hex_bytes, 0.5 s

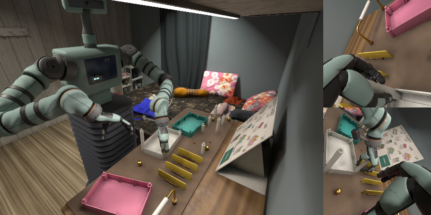R -176 353 493, 8 100 3, 96 -9 28, 81, tips 13 -10 103, 18 89 104, 3 90 105. L -4 497 576, 0 100 7, -28 -7 96, 19, tips 14 -20 105, 18 -50 105, 3 -54 104. Base. Camera 1374, -1 44 90, 100 2 0

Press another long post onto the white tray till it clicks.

8008008008008008000008008008008008008008008008007F782F50A80080080084380081C8007F17B28038007B880C800800800
